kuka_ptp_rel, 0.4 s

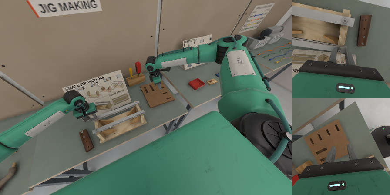R joints 94 49 -114 99 82 -87 -19, 568 -359 217, -11 -32 -94, -94 35 0, 38. L joints 61 38 -77 104 -114 89 -117, 543 154 166, 0 -1 -100, 1 100 -1, 26. Torso joints 762. Base. Camera 125 -34 766, 55 -27 -79, -43 -90 0

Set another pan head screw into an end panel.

R: PTP_REL {A1 -0.10, A2 -0.06, A3 0.00, A4 -0.34, A5 0.05, A6 0.10, A7 -0.28}
L: PTP_REL {A1 -4.46, A2 11.48, A3 0.22, A4 4.80, A5 -0.51, A6 -6.47, A7 -5.73}
